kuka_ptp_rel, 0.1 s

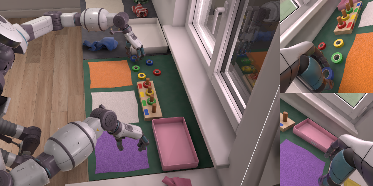R joints 135 70 -97 118 67 -64 48, 731 -311 131, 0 0 -100, 99 11 0, 62, tips 21 17 153, 30 99 154, 6 99 155. L joints 83 66 -39 93 86 -65 -20, 781 456 44, 0 1 -100, -81 59 0, 40, tips 21 -26 154, 30 -85 155, 6 -87 155. Torso joints 284. Base. Camera 675 -1175 1287, 7 72 -69, 100 -6 4

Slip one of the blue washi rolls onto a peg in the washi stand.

L: PTP_REL {A1 1.56, A2 -0.60, A3 0.13, A4 0.39, A5 -0.81, A6 -1.68, A7 2.07}
L: GRIP(24.8)
